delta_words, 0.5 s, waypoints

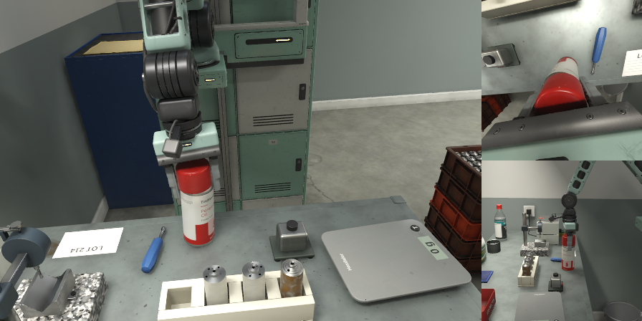R -101 376 544, 7 100 0, -98 7 -17, 67. Camera 1355, -2 51 86, 100 4 0

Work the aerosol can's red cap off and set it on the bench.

R left 9 down 3 near 2 tipaway 1 tipright 4 open 17
